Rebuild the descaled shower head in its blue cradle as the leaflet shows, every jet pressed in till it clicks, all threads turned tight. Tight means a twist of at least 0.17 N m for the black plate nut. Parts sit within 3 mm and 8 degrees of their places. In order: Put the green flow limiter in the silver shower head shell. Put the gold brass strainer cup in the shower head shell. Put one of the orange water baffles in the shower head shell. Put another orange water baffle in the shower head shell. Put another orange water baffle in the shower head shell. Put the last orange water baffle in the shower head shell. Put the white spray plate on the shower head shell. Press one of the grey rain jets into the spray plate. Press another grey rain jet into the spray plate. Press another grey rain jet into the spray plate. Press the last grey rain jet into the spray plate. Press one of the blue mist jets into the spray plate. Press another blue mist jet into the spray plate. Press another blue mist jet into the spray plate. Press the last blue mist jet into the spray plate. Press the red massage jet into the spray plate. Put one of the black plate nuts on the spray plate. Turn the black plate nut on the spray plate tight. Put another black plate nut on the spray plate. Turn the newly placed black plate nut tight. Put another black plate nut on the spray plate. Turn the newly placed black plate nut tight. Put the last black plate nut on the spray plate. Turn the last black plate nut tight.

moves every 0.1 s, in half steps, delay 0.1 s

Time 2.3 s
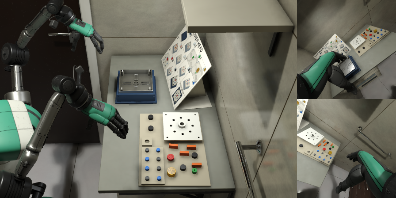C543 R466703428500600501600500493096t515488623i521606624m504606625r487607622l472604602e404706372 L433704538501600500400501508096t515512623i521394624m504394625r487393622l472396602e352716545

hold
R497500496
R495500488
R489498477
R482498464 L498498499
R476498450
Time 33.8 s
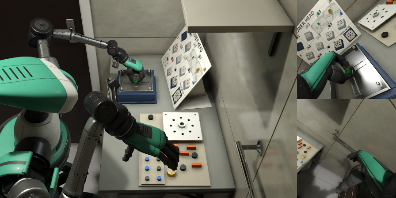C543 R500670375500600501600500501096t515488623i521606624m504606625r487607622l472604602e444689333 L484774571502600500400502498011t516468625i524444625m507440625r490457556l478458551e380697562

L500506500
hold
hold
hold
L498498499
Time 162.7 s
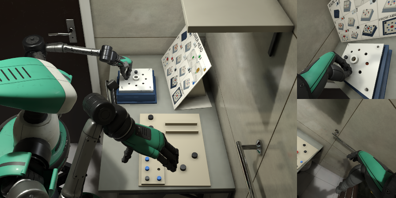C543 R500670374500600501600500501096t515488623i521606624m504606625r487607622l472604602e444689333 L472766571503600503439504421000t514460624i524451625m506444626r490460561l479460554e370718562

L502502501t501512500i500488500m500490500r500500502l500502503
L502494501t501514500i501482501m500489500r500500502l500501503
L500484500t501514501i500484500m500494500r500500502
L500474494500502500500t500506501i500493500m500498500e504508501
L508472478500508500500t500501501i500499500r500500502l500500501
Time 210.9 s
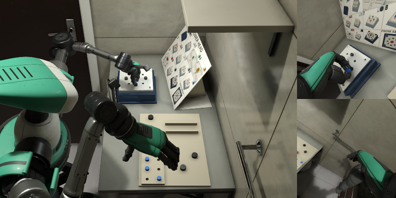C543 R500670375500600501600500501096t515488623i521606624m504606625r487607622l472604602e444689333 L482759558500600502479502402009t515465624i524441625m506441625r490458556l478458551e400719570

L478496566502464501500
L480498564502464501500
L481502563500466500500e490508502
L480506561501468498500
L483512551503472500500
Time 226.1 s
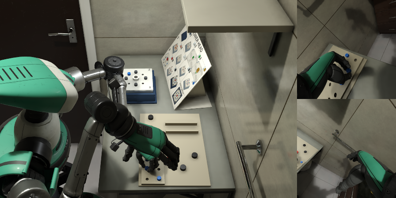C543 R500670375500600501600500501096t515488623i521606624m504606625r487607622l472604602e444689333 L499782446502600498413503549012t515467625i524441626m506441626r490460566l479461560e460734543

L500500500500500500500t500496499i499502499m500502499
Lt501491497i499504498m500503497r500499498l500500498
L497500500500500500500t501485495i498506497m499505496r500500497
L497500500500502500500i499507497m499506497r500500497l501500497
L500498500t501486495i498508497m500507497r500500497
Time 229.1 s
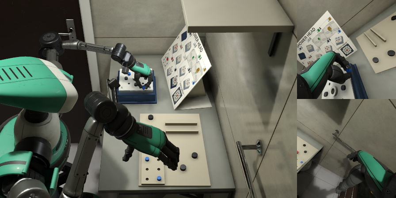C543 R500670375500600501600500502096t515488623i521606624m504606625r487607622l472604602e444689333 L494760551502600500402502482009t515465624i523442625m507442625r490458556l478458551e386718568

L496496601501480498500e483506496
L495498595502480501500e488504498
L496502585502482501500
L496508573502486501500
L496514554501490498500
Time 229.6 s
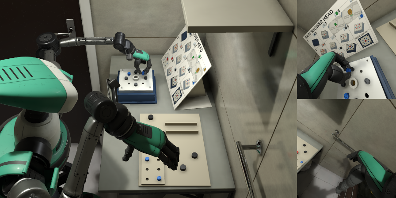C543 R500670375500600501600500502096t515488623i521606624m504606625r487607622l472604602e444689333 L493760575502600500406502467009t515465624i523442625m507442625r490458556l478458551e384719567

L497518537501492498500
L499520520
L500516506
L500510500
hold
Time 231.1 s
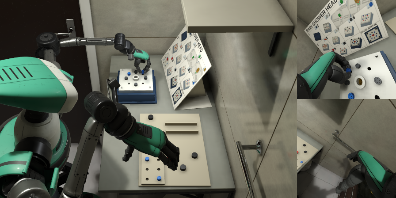C543 R500670375500600501600500502096t515488623i521606624m504606625r487607622l472604602e444689333 L492765581502600501407503463008t515465624i524442625m506442625r490457556l478458551e384718567

L498508499
hold
hold
L500498500
L500492500
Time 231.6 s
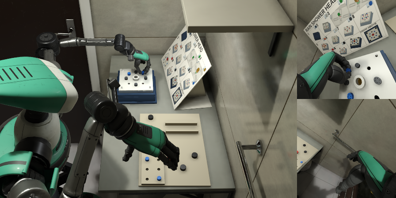C543 R500670375500600501600500502096t515488623i521606624m504606625r487607622l472604602e444689333 L492766581502600501407503463008t515465624i524442625m506442625r490457556l478458551e384718567

L498490499
hold
hold
L500500500
L500504500
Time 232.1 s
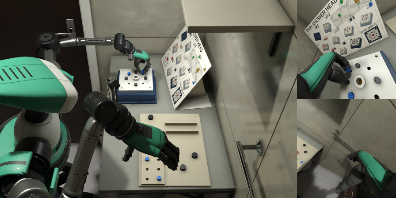C543 R500670375500600501600500501096t515488623i521606624m504606625r487607622l472604602e444689333 L492765580502600501407502463008t515465624i524442625m506442625r490457556l478458551e383718567

L498506499
L498506499
L500506500
hold
hold
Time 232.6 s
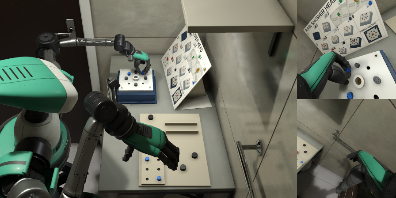C543 R500670375500600501600500501096t515488623i521606624m504606625r487607622l472604602e444689333 L492766580502600501407503463008t515465624i524442625m506442625r490457556l478458551e383718567

hold
L497504500t503476490i497513495m500513494
L496508502t504470486i496516493m499516492
L496514502i496517493
L496520502m499516491
L496526505m501515492
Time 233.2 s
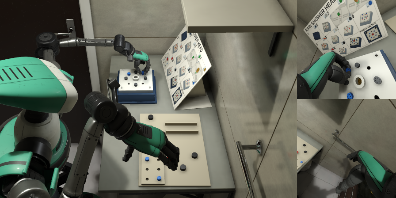C543 R500670375500600501600500501096t515488623i521606624m504606625r487607622l472604602e444689333 L492767580503600501407503463006t515463623i524442625m504443625r490457556l478458551e383718567

L496532507
L496534505
L496532505
Lt502472488i496516494m499514493
L496530505
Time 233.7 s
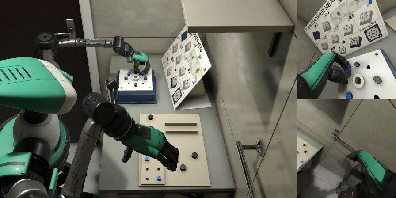C543 R500670374500600501600500502096t515488623i521606624m504606625r487607622l472604602e444689333 L492768581504600501407505463006t516463623i525442625m506442625r490457556l478458551e383718567

L497524503t502474489i496515494
L497518503t502475489m499513493e504508501
L497516503t502476490i497514495m499512494
L497516503t502477490
hold
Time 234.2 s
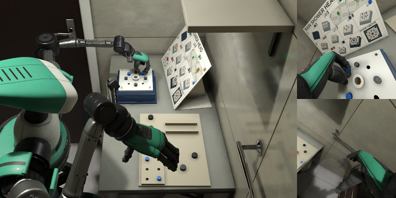C543 R500670375500600501600500501096t515488623i521606624m504606625r487607622l472604602e444689333 L492768581504600501407504463006t516463623i525442625m505442625r490457556l478458551e383719567

hold
L499510502t502482493i497510496m500509496
L500504500499502504500t500494498i499504499m500503499
L500502500t500501500i500499500m500499500
L500500500t500501500
L500498500t500501500i500498500m500498500
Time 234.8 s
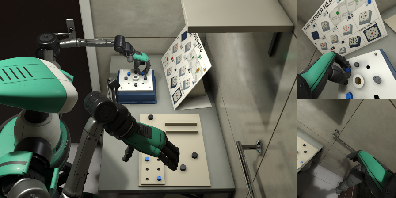C543 R500670375500600501600500502096t515488623i521606624m504606625r487607622l472604602e444689333 L492768581502600501407502464009t516465624i525440626m505441625r490457556l478458551e383719567

L500496500t500502500i500498500m500498500
L500486500t500505500i500494500m500495500r500501501l500501501
L500478500501498498500t500505500i499495499m501495499r500502504l501502503
L500480500i499497500m501496500r500501503l501502505
L501488498t500502501r500501507
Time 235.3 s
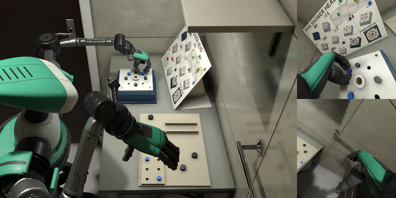C543 R500670375500600501600500502096t515488623i521606624m504606625r487607622l472604602e444689333 L492765581502600501407503463020t515470624i524435625m505436625r490459559l479460553e383718567

Lm501500500r500501505
L503498500m501500500r500501505l500500502
hold
L500500500l500500502
Lt500497500i500504500m500503500l500500502
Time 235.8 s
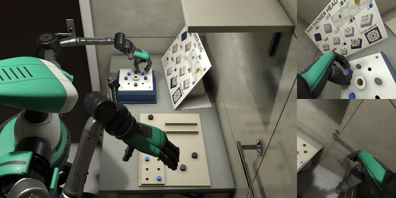C543 R500670375500600501600500502096t515488623i521606624m504606625r487607622l472604602e444689333 L492764580502600501407503463022t515472625i524434626m506435625r490460566l479461558e384718567

Lt500494500i500506500m500505500
L500500500499502502500i500506500m500505500
L500502500t500495500i500506500m500505500
L503502500500500500500t500495500i500506500m500505500
Lt500495500i500507500m500505500
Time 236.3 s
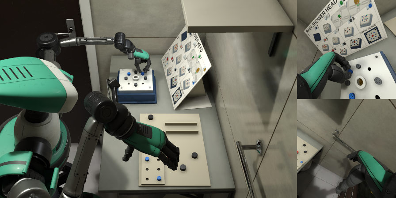C543 R500670375500600501600500501096t515488623i521606624m504606625r487607622l472604602e444689333 L493764580502600501407502464007t515464625i524443626m506442625r490460566l478461559e384718567

Lt500495500i500507500m500505500
Lt499495500m500505500
L499502502t500497499m500501500
L499508502t500493497i499504498m500503498r500500499l501500499
L499514502500498500500t501489496i498506497m499505497r500500497l501500497
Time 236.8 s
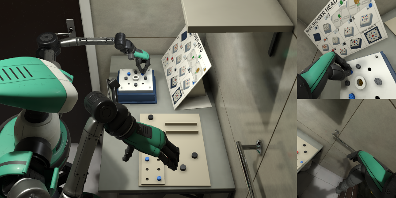C543 R500670375500600501600500501096t515488623i521606624m504606625r487607622l472604602e444689333 L493765580502600501407502464000t515458624i524450626m506447625r490460566l479461559e384718567

L499516502t501488496
L500522503t501493498i499505499m500503499r500500497l500500497
L500526506r500500497
L500528506l500499498
Lr500499498
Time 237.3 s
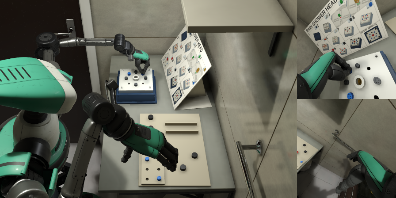C543 R500670374500600501600500502096t515488623i521606624m504606625r487607622l472604602e444689333 L492765580503600501407503463000t515457624i524451625m506449624r490460560l479460554e384718567

hold
Lr499499499
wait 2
L502518504r500499500
L502508501
L500500500
L498494499t501491497i498504498r500499499l500500499
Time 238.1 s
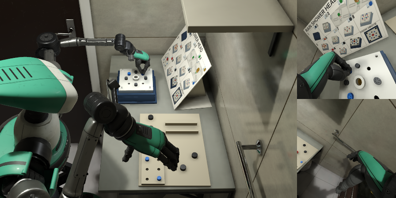C543 R500670375500600501600500502096t515488623i521606624m504606625r487607622l472604602e444689333 L493766580502600501407502463000t515458624i524451625m506450624r490458560l479460554e384718567

L498490499t501490497i498505498m499503499r500499498
L501486498t501489496i498504498l500499498
L503490500r500499498
Lm500504498r500499498l500499498
hold
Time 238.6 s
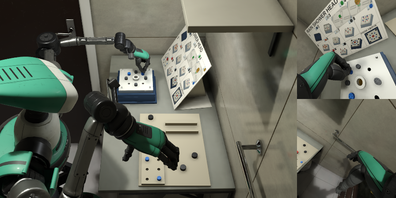C543 R500670375500600501600500502096t515488623i521606624m504606625r487607622l472604602e444689333 L493763580502600501407502463000t514456624i524450625m506449624r490457557l478458551e384718567

hold
L500500500500502500500
Lt501497498i499500499m500499499r500501501l500501501
Lt501507500i501492500m500492500r500502506l501501503
Lt501514501i501486501m500487501r500502508l501503506
L500500500500498500500t500515501i501486500m500488501r500502507l501502507
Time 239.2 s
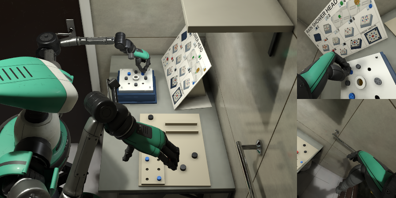C543 R500670375500600501600500502096t515488623i521606624m504606625r487607622l472604602e444689333 L493763580502600501407502464000t515459623i524446625m506444624r490459560l478459553e384718567

Li500492500r500501504
hold
Lr500500501
L498498499t500501500i499499500m500499500l500500501
L498490499
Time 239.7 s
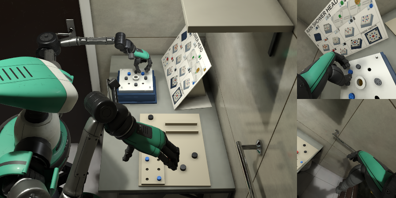C543 R500670375500600501600500501096t515488623i521606624m504606625r487607622l472604602e444689333 L493764580502600501407502463022t515472624i524435625m506435625r490460566l479461559e384718567

L500480497i500499500
L501472483500504500500
L505472463500508500500
L508480438500514500500e509506502
L510488420500518500500e510508503
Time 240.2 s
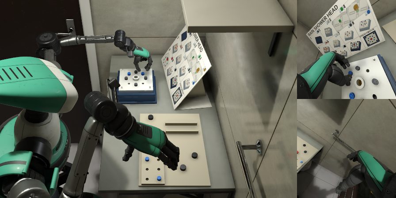C543 R500670375500600501600500501096t515488623i521606624m504606625r487607622l472604602e444689333 L493758575502600501406502467024t515472624i524434625m506434625r490460566l479461560e385718568

L512496405500520500500
L513500398500520500500
L513504395498522499500
L513504395497522500500
L513504395499522502500
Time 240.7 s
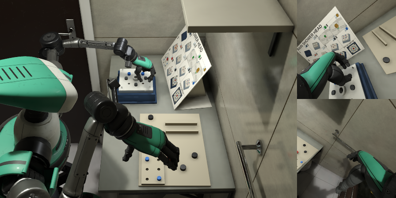C543 R500670375500600501600500501096t515488623i521606624m504606625r487607622l472604602e444688333 L496758549503600501401503485024t515472624i524434625m506434625r490460566l479461560e391719569

L513506395500522500500
L513508395498522499500
L513508395498522499500
L514508394500522500500
L513508395500522500500
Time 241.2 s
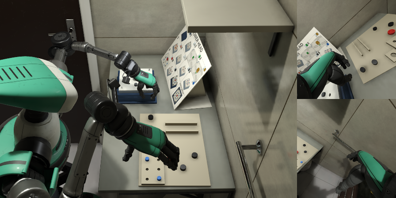C543 R500670375500600501600500501096t515488623i521606624m504606625r487607622l472604602e444688333 L500759521503600500400503506024t515472624i524434625m506434625r490460566l479461560e406720570

L513510395497522500500
L513510395497522500500
L513510395500522500500e586508481
L513510395500522500500e586506476
L513510395498522499500e585506467
